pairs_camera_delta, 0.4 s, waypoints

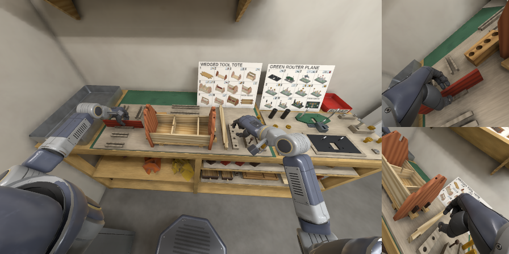R 213 15 601, -16 29 94, -39 -90 21, 11, tips 15 29 124, 15 66 125, 7 43 74, -10 40 66, -21 39 59. L -396 -34 766, 1 60 80, -6 80 -60, 23, tips 15 -28 124, 24 -66 125, 6 -66 125, -10 -40 66, -22 -39 60. Base. Head 9 49. Camera 620, 0 -66 -75

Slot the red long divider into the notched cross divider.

R: position x=+0 y=+0 z=+0 grip=+1 thumb thumb_x=+0 thumb_y=+0 thumb_z=+0 index index_x=-1 index_y=+0 index_z=+0 middle middle_x=+0 middle_y=+0 middle_z=+0 little little_x=+0 little_y=+0 little_z=+0 | L: position x=+1 y=+1 z=+1 rotation rx=+0.0 ry=+0.1 rz=+0.1 grip=-8 thumb thumb_x=+0 thumb_y=-5 thumb_z=+0 index index_x=+0 index_y=+5 index_z=+0 middle middle_x=+1 middle_y=+4 middle_z=+0 ring ring_x=+0 ring_y=+0 ring_z=+0 little little_x=+0 little_y=+0 little_z=+0 | base forward=+0 left=+0 turn_left=+0.0
